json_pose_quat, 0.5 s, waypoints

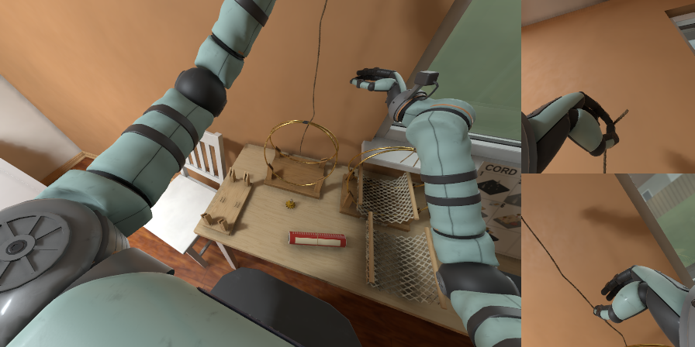R 593 3 1263, 25 96 -10, 97 -24 9, 19, tips 13 24 105, 17 55 105, 3 55 106. L 682 113 1553, 89 -41 -21, -41 -47 -78, 0, tips 15 -33 91, 16 -43 92, 5 -38 53. Base. Head 24 49. Camera 86 31 1464, 57 27 -78, 40 -91 -2
{"right": {"position": [0.593, 0.003, 1.263], "rotation": [0.388, -0.565, -0.479, -0.549], "gripper": 0.019, "thumb": [0.013, 0.024, 0.105], "index": [0.017, 0.055, 0.105], "middle": [0.003, 0.055, 0.106]}, "left": {"position": [0.682, 0.113, 1.553], "rotation": [0.152, -0.603, 0.490, -0.610], "gripper": 0.000, "thumb": [0.015, -0.033, 0.091], "index": [0.016, -0.043, 0.092], "middle": [0.005, -0.038, 0.053]}, "base": [0.000, 0.000, 0.000], "head": [0.416, 0.851]}

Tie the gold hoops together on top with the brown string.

{"right": {"position": [0.628, 0.045, 1.265], "rotation": [0.386, -0.566, -0.479, -0.549], "middle": [0.003, 0.054, 0.105]}, "left": {"position": [0.656, 0.118, 1.555], "rotation": [0.125, -0.590, 0.498, -0.624], "thumb": [0.016, -0.040, 0.087], "index": [0.018, -0.036, 0.088]}}
